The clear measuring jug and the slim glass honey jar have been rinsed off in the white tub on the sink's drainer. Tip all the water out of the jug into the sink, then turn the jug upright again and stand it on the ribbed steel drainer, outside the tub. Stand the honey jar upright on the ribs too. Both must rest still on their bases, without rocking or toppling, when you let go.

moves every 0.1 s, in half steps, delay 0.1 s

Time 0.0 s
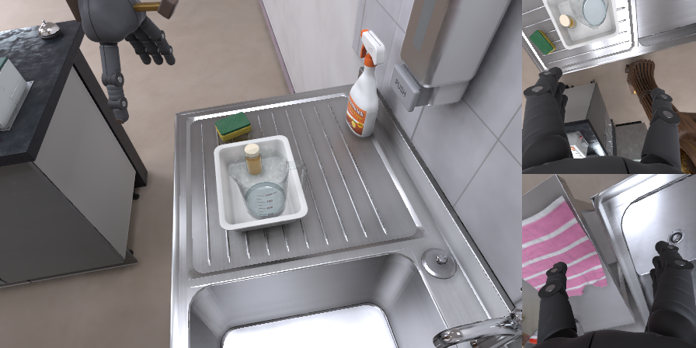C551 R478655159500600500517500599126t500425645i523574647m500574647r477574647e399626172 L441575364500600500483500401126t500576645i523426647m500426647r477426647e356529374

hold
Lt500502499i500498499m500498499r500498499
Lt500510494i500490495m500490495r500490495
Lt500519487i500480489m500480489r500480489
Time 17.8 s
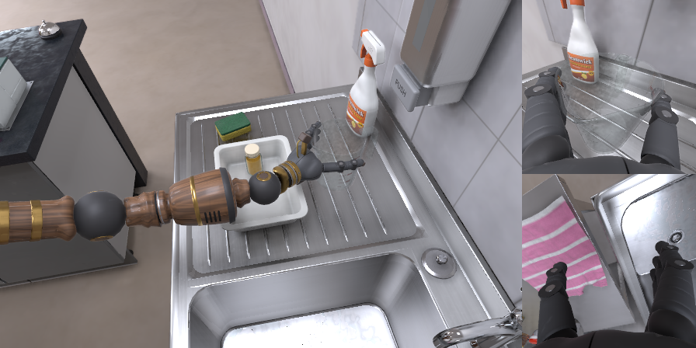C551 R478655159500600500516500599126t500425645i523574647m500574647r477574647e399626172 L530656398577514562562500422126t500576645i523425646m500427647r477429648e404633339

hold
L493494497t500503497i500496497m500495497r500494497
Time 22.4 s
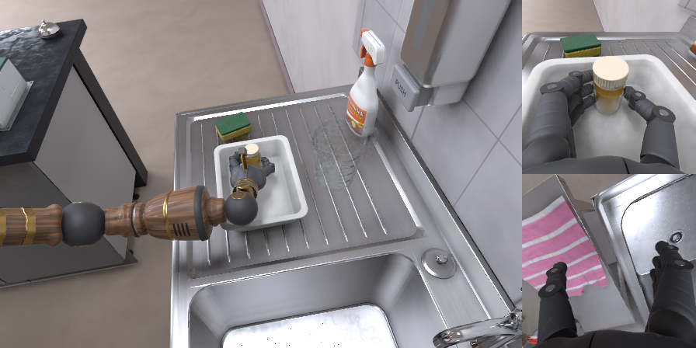C551 R478655159500600500516500599126t500425645i523574647m500574647r477574647e399626172 L475674406506537593600500494041t500529644i523473647m500470647r477471647e387645342

L500490500t500472489i500516496m500518495r500518495
L498478501
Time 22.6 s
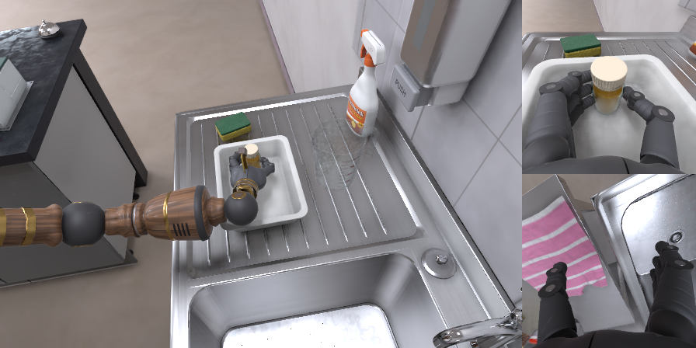C551 R478655159500600500516500599126t500425645i523574647m500574647r477574647e399626172 L475673406506538593600500494040t500527644i523473646m500469647r477471647e387645342

L498456501
L500440500
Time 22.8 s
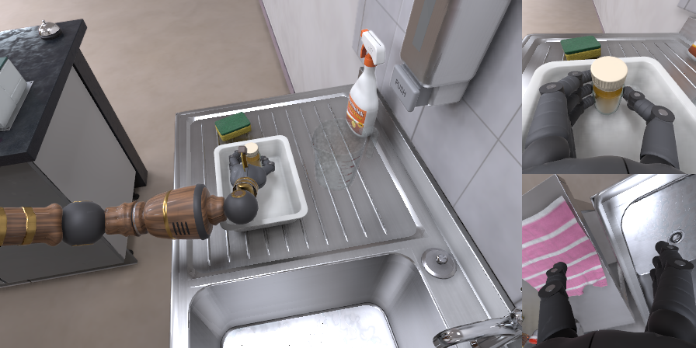C551 R479655159500600500516500599126t500425645i523574647m500574647r477574647e399626172 L475670406506537593600500494040t500527644i523473646m500470646r477471647e386645344

L500430500
L497430499
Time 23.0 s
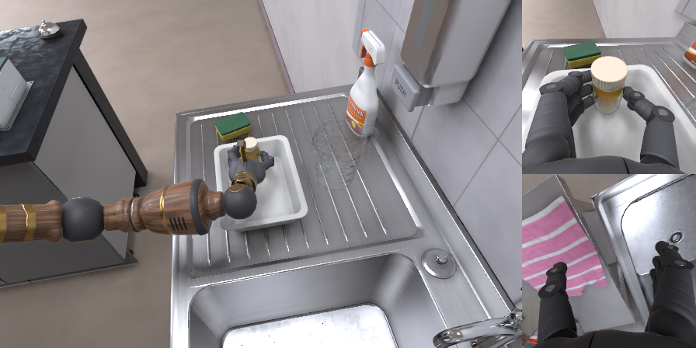C551 R478655159500600500516500599126t500425645i523574647m500574647r477574647e399626172 L475663406506537593600500494040t500527644i523473646m500470646r477471647e386643346

L499446498
L500464500
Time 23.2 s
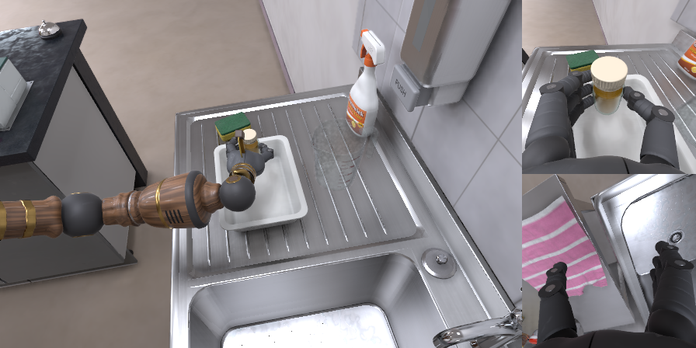C551 R478655159500600500516500599126t500425645i523574647m500574647r477574647e399626172 L475656406506537593600500494040t500527644i523473646m500470646r477471647e386642348

L500484500
hold
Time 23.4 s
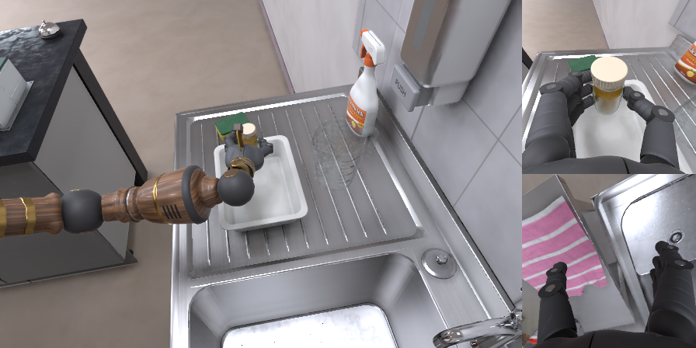C551 R478655159500600500516500599126t500425645i523574647m500574647r477574647e399626172 L475653406506538593600500494040t500527644i523473646m500470646r477471647e387641348

hold
L507498493500504500500
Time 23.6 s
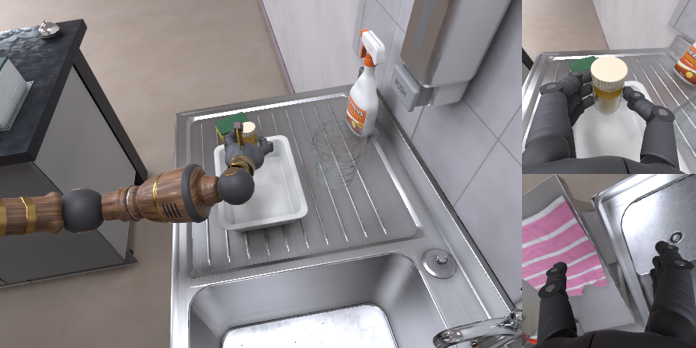C551 R478655159500600500516500599126t500425645i523574647m500574647r477574647e399626172 L475653406506537593600500494040t500527644i523473646m500470646r477471647e387641348

L521498484500508500500
L538498471500516500500
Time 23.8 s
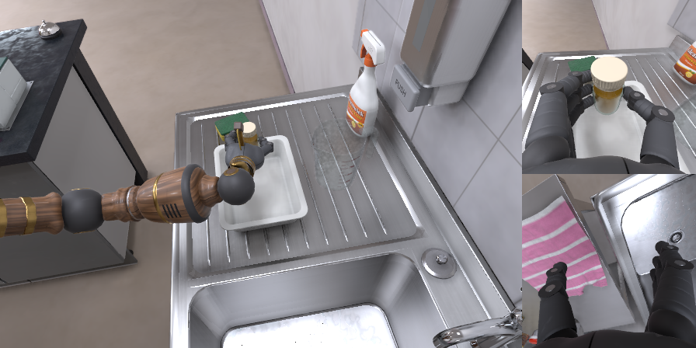C551 R478655159500600500516500599126t500425645i523574647m500574647r477574647e399626172 L477653405508538592600500492040t500527644i523473646m500470646r477471647e388642347

L554498458500524500500
L569496449500530500500
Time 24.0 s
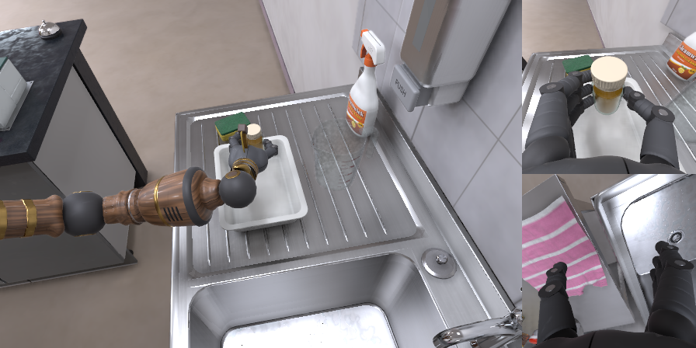C551 R478655159500600500516500599126t500425645i523574647m500574647r477574647e399626172 L482653402514538592599500485040t500527644i523473646m500470646r477471647e389643344

L579498442499534503500
L583500440499536503500
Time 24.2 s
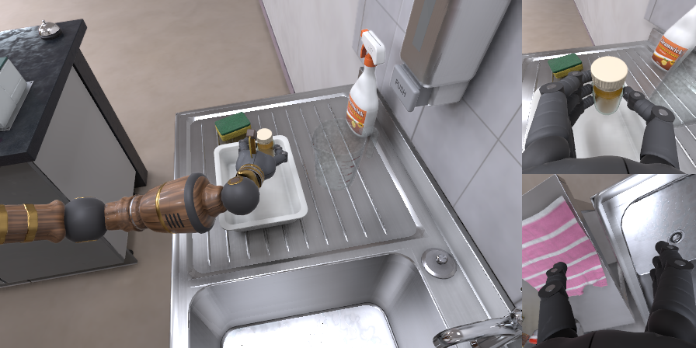C551 R478655159500600500516500599126t500425645i523574647m500574647r477574647e399626172 L490653396524538589596501473040t500527644i523473646m500470646r477471647e392643340

L583498440498536501500
L583498440500538500500
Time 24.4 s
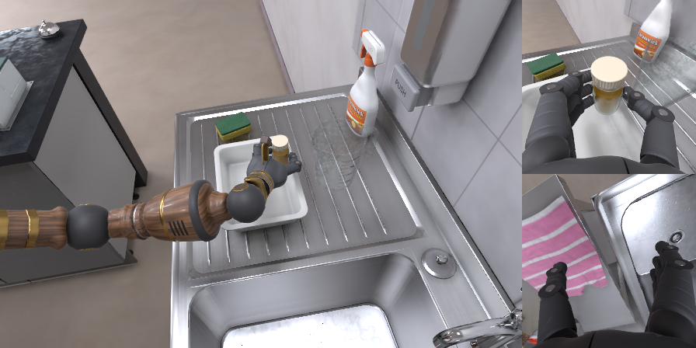C551 R478655159500600500516500599126t500425645i523574647m500574647r477574647e399626172 L500653389536539585592502461040t500527644i523473646m500470646r477471647e395643336

L583498440500538500500
L584498442498536501500
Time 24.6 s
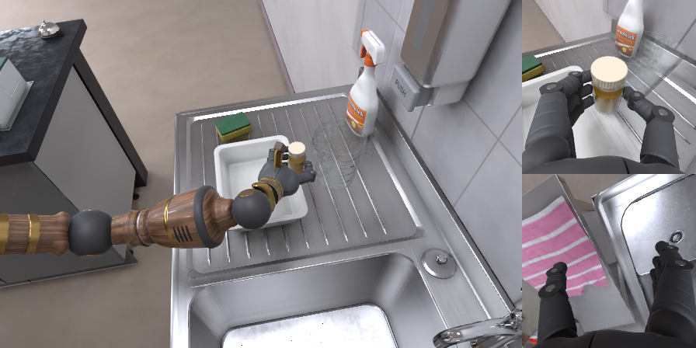C551 R478655159500600500516500599126t500425645i523574647m500574647r477574647e399626172 L509653382547538579585502448040t500527644i523473646m500470646r477471647e398643332

L584498442498536501500
L581502444498536501500
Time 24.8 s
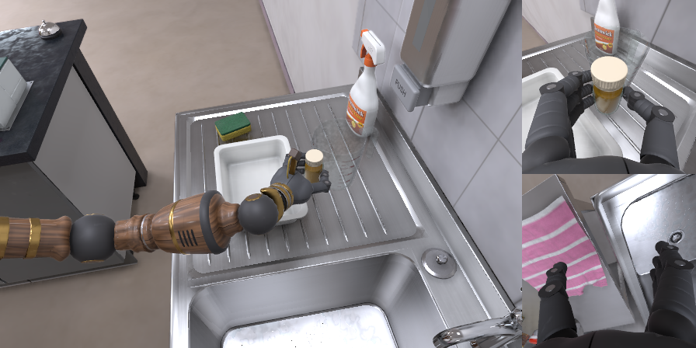C551 R478655159500600500516500599126t500425645i523574647m500574647r477574647e399626172 L519653376557539572578502437040t500527644i523473646m500470646r477471647e402641329

L574508448498534501500
L560520457498528501500
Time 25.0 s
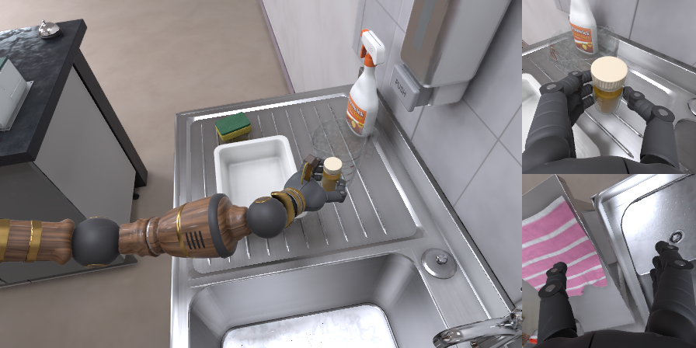C551 R479655159500600500516500599126t500425645i523574647m500574647r477574647e399626172 L528654369566540564569503428040t500527644i523473646m500470646r477471647e405638326

L542536469500520500500
L523552483500512500500
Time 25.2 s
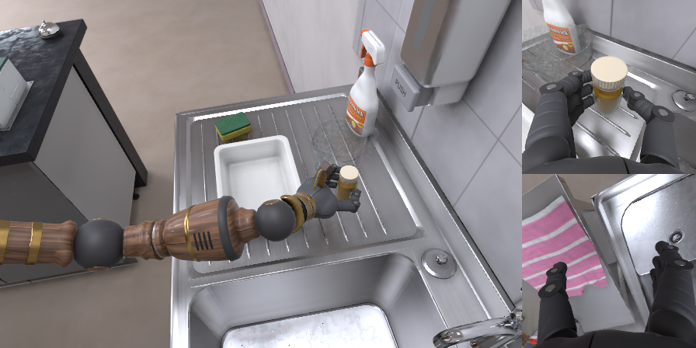C551 R478655159500600500516500599126t500425645i523574647m500574647r477574647e399626172 L534656365571540558562503422040t500527644i523473646m500470646r477471647e407636324

L508564495
L502560499
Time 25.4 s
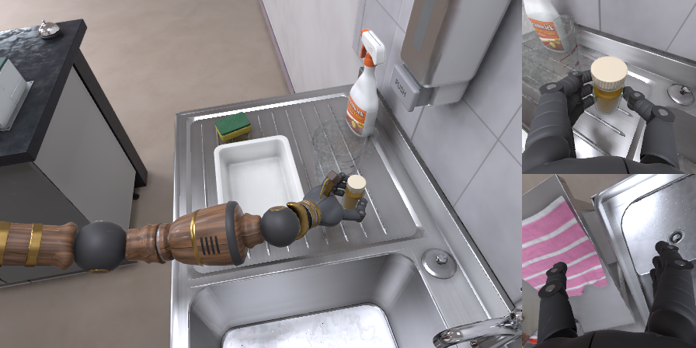C551 R478655159500600500516500599126t500425645i523574647m500574647r477574647e399626172 L536663363573540555559503420040t500527644i523473646m500470646r477471647e409636322

L497550499
L497534499
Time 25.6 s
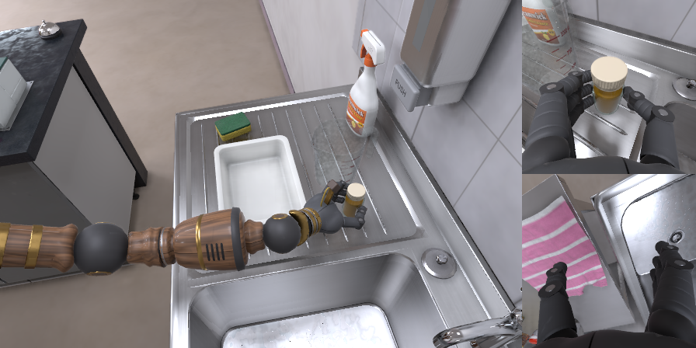C551 R478655159500600500516500599126t500425645i523574647m500574647r477574647e399626172 L536668363573540555559503419040t500527644i523473646m500470646r477471647e409636322

L497522499
L500512500
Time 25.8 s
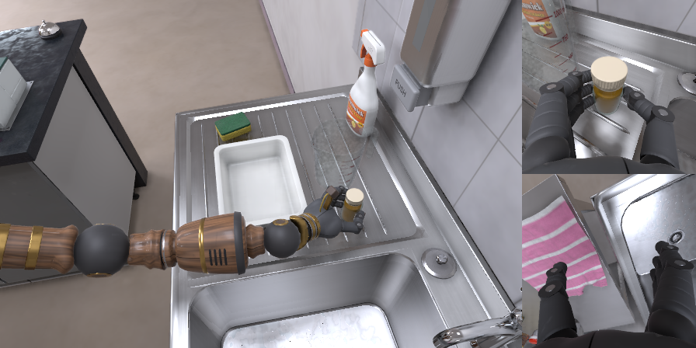C551 R479655159500600500516500599126t500425645i523574647m500574647r477574647e399626172 L536673363573540555559503419040t500527644i523473646m500470646r477471647e410635321

L500506500
hold
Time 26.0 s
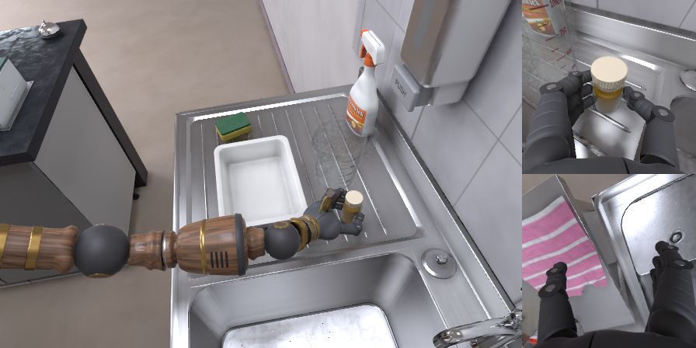C551 R478655159500600500516500599126t500425645i523574647m500574647r477574647e399626172 L536674363573540555559503419040t500527644i523473646m500470646r477471647e410635321

hold
Lt500479493i500511497m500514497r500513497
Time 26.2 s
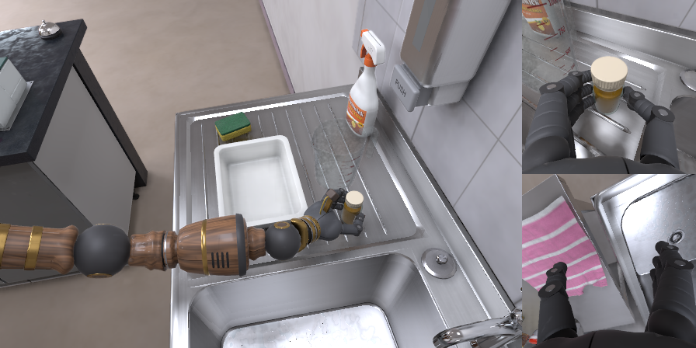C551 R478655159500600500516500599126t500425645i523574647m500574647r477574647e399626172 L536675363573540555559503419040t500527644i523473646m500470646r477471647e410635321

Lt500493498i500504499m500505499r500505499
Lt500501500i500499500m500499500r500499500
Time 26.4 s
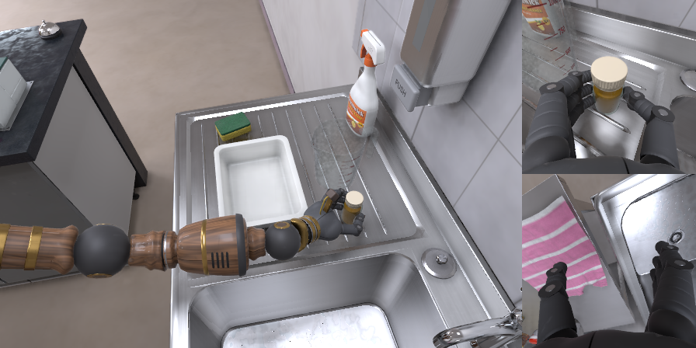C551 R478655159500600500516500599126t500425645i523574647m500574647r477574647e399626172 L536675363573540555559503419040t500528644i523473646m500470647r477471647e410635321

Lt500502500i500498500m500498500r500498500
Lt500502500i500497500m500497500r500496500
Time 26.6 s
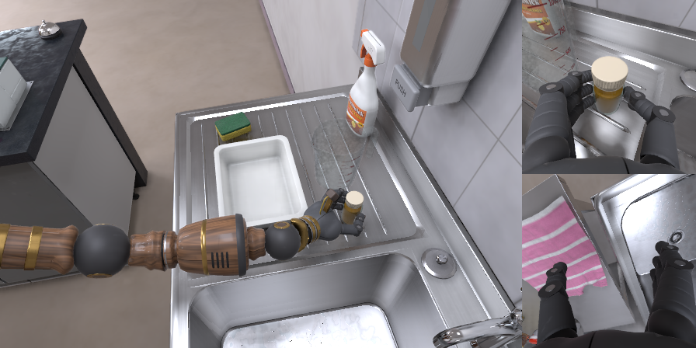C551 R478655159500600500516500599126t500425645i523574647m500574647r477574647e399626172 L536674363573540555559503419043t500530644i523472646m500469647r477470647e410635321

L498500501t500503500i500496500m500496500r500496500
Lt500509500i500491500m500493500r500493500
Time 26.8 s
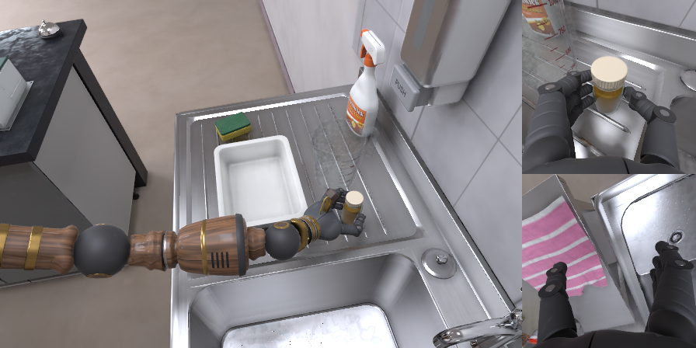C551 R478655159500600500516500599126t500425645i523574647m500574647r477574647e399626172 L536674363573540555559503419045t500530644i523471646m500467647r477469647e410635321

Lm500495500r500495500
Lt500506501i500495500m500498500
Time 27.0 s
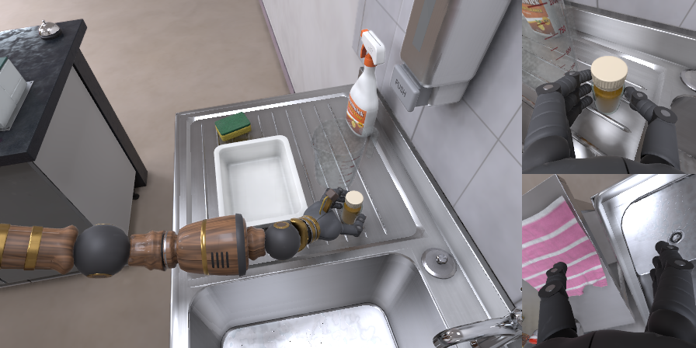C551 R478655159500600500516500599126t500425645i523574647m500574647r477574647e399626172 L536675363573540555559503419053t500534644i523466647m500463647r477465647e410635321

hold
Lt500505501i500496500m500497500r500496500
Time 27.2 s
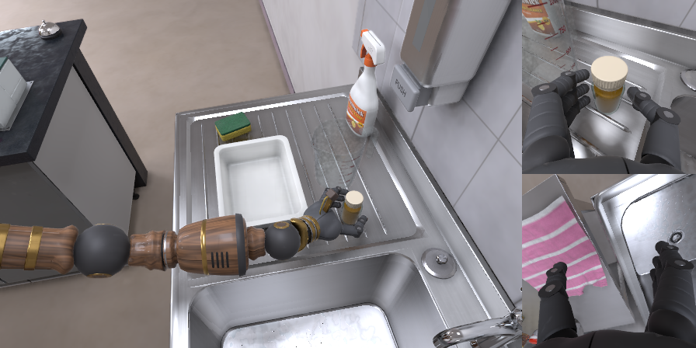C551 R478655159500600500516500599126t500425645i523574647m500574647r477574647e399626172 L536675363573540555559503419058t500538645i523463646m500462647r477463647e410635321

L499490498t500512500i500488500m500489500r500488500
L499480498m500489500
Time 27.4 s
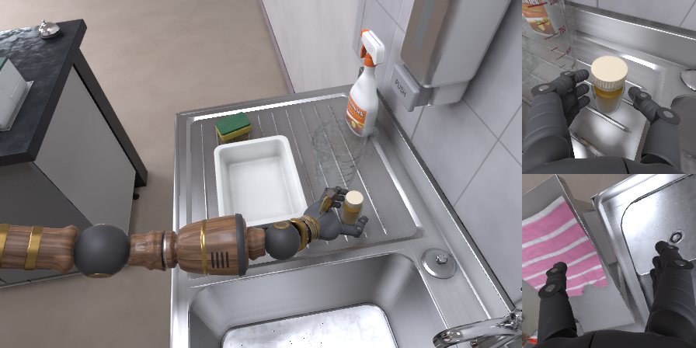C551 R478655159500600500516500599126t500425645i523574647m500574647r477574647e399626172 L536674363573540555559503419061t500540645i523461647m500461647r477461647e410635321

L497464499
L493448497
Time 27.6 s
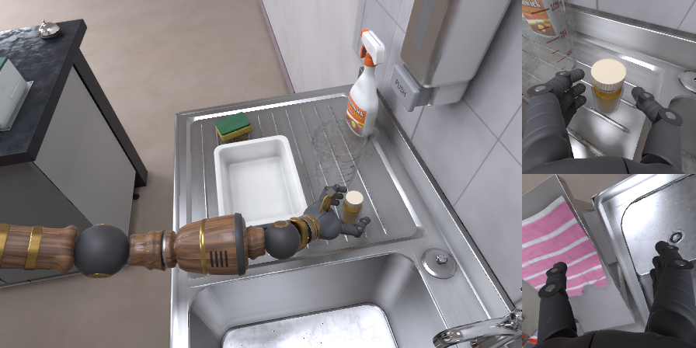C551 R478655159500600500516500599126t500425645i523574647m500574647r477574647e399626172 L536672363573540555559503419077t500547645i523453647m500453647r477453647e409636321

L484434489
L475426483
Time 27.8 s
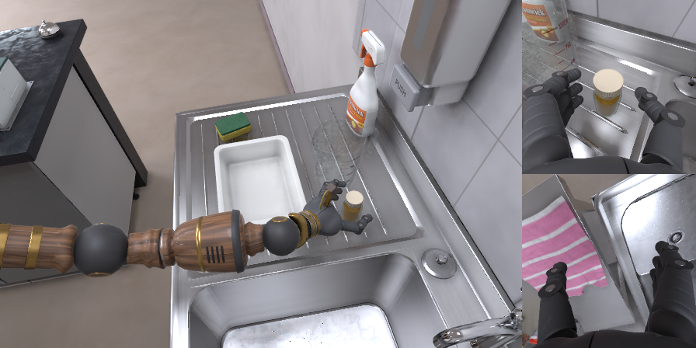C551 R478655159500600500516500599126t500425645i523574647m500574647r477574647e399626172 L535666362573540555559503419080t500550645i523452647m500452647r477451647e406638323

L469426477t500501500
L467434474
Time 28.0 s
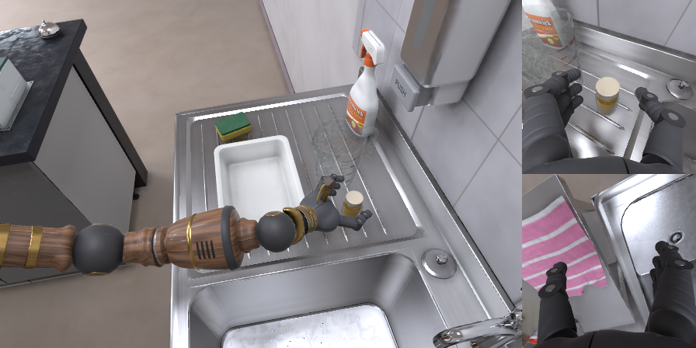C551 R478655159500600500516500599126t500425645i523574647m500574647r477574647e399626172 L533659361573541555559503419081t500550645i523451646m500451647r477451647e405639324

L473454479
L483472487
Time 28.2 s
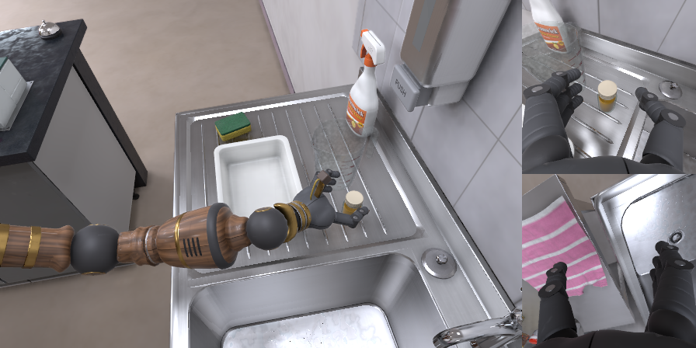C551 R478655159500600500516500599126t500425645i523574647m500574647r477574647e399626172 L529651357573540555559503419081t500550645i523451646m500451647r477451647e401642325

L492486495
hold
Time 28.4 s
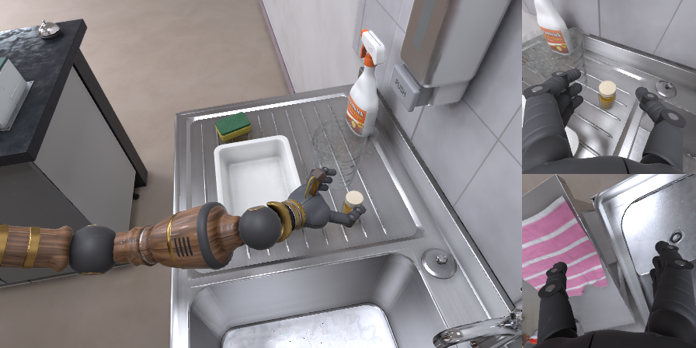C551 R478655159500600500516500599126t500425645i523574647m500574647r477574647e399626172 L527648356573540555559503419081t500550645i523451646m500451647r477451647e401643325

hold
hold
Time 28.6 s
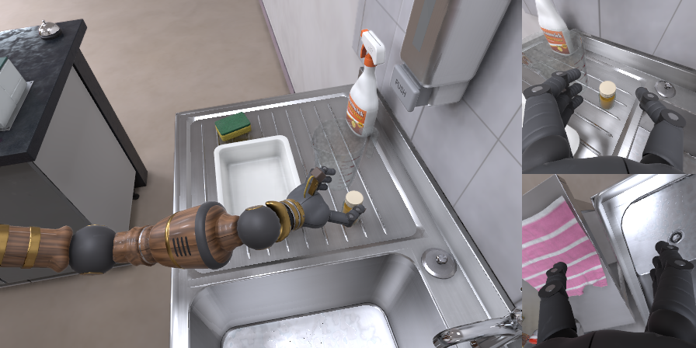C551 R478655159500600500516500599126t500425645i523574647m500574647r477574647e399626172 L527648356573540555559503419081t500550645i523451646m500451647r477451647e401643325

hold
hold
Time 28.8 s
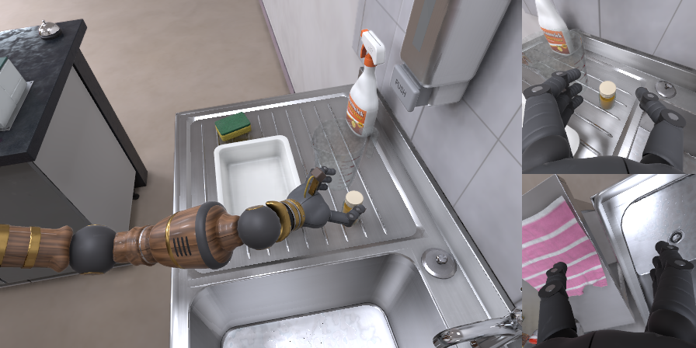C551 R478655159500600500516500599126t500425645i523574647m500574647r477574647e399626172 L527648357573540555559503419081t500550645i523451646m500451647r477451647e401643325

hold
hold
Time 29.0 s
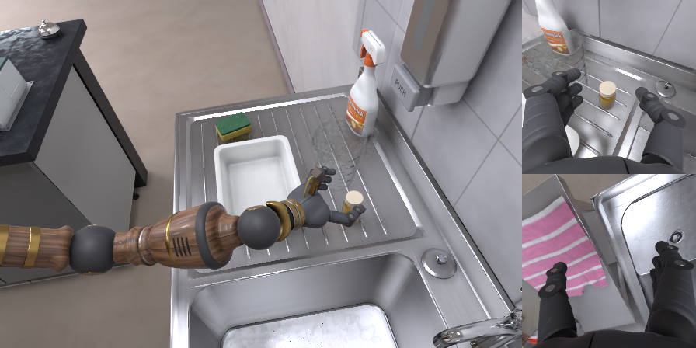C551 R478655159500600500516500599126t500425645i523574647m500574647r477574647e399626172 L527648356573540555559503419081t500550645i523451646m500451647r477451647e401643325

hold
hold
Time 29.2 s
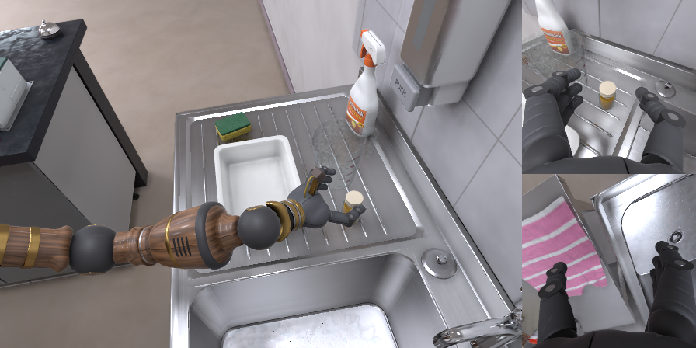C551 R478655159500600500516500599126t500425645i523574647m500574647r477574647e399626172 L527648356573540555559503419081t500550645i523451646m500451647r477451647e401643325

hold
hold
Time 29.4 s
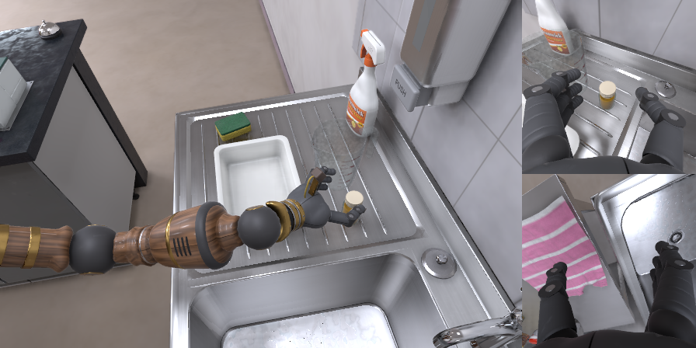C551 R478655159500600500516500599126t500425645i523574647m500574647r477574647e399626172 L527648356573540555559503419081t500550645i523451646m500451647r477451647e401643325

hold
hold
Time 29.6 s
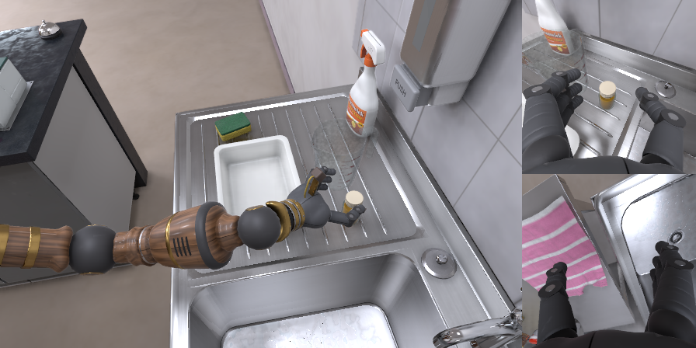C551 R478655159500600500516500599126t500425645i523574647m500574647r477574647e399626172 L527648356573540555559503419081t500550645i523451646m500451647r477451647e401643325

hold
hold
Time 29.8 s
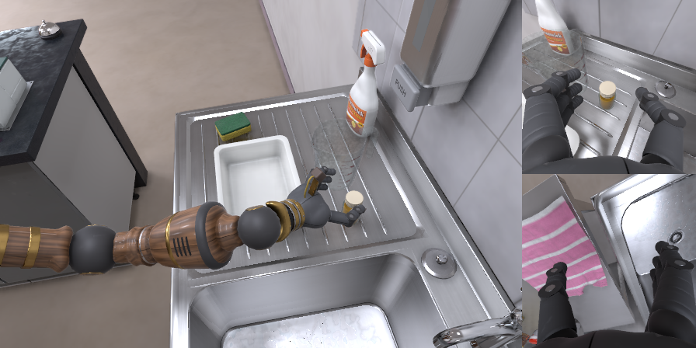C551 R478655159500600500516500599126t500425645i523574647m500574647r477574647e399626172 L527648356573540555559503419081t500550645i523451646m500451647r477451647e401643325

hold
hold
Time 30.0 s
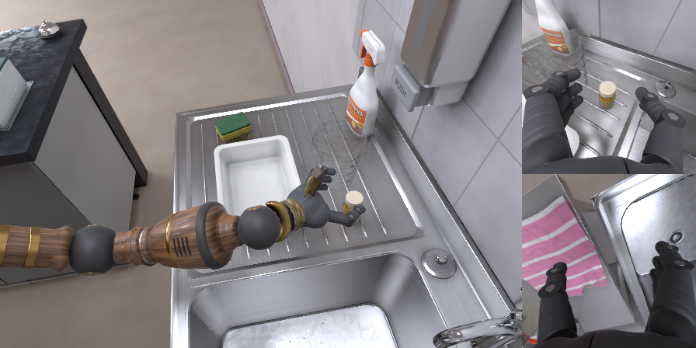C551 R478655159500600500516500599126t500425645i523574647m500574647r477574647e399626172 L527648356573540555559503419081t500550645i523451646m500451647r477451647e401643325

done
